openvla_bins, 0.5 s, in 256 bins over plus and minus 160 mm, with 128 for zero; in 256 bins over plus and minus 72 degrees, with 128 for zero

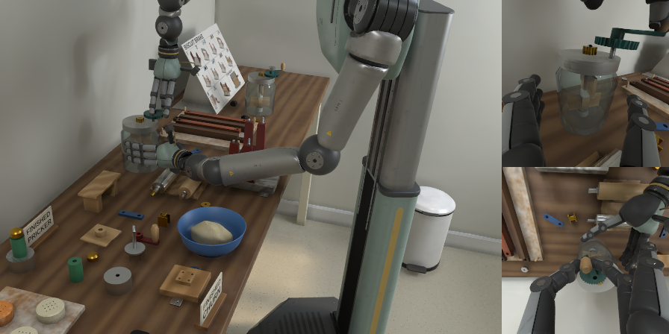R -253 -192 1571, -9 89 44, -16 43 -89, 9, tips 0 -14 144, 23 87 141, 0 14 146, -23 78 145. L -303 -68 1569, -69 -30 66, 73 -29 62, 126, tips 0 76 145, 23 -74 146, 0 -74 147, -23 -74 146. Base. Camera 792, 6 -88 -47

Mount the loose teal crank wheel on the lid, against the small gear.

128 131 130 128 128 128 0 128 128 128 128 128 128 128 128 128 128 128 128 128 128 128 128 128 128 255 128 128 128 128 128 128 128 128 128 128 128 128 128 128 128
